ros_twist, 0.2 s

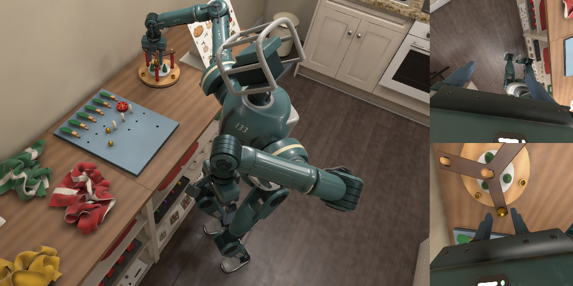R 186 -652 163, -1 -2 -100, -87 50 0, 40. L 333 303 449, 0 0 -100, 0 -100 0, 110. Base. Camera 581 668 1232, -32 -54 -78, -90 43 8

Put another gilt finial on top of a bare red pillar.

right_twist: {linear: {x: 0.107, y: 0.099, z: 0.074}, angular: {x: 0.04, y: 0.02, z: 0.63}}
right_gripper: {position: 0.040}
left_twist: {linear: {x: 0.000, y: 0.000, z: 0.000}, angular: {x: 0.00, y: 0.00, z: 0.00}}
left_gripper: {position: 0.110}
cmd_vel: {linear: {x: 0.000, y: 0.000}, angular: {z: 0.00}}
